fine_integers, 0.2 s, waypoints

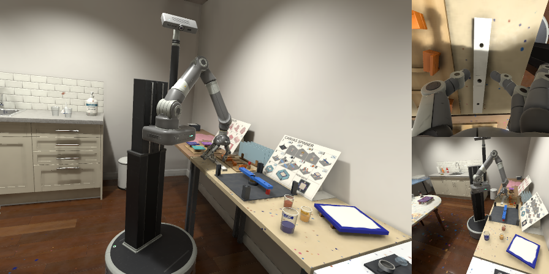R 239 352 51, -2 -3 -100, -60 -80 3, 44, tips 0 -35 175, 30 123 159, 0 33 178, -30 118 163. Base. Camera 961 -1026 516, -51 83 -20, 84 54 10
23867,35194,5092,29499,-9760,-111,4413,0,-3465,17537,3034,12265,15889,0,3277,17777,-3034,11767,16306,0,0,0

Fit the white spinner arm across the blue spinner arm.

23787,35222,3797,29518,-9736,-88,4474,0,-3477,17531,3034,12612,15621,0,3329,17767,-3034,12173,15921,50,1,-7
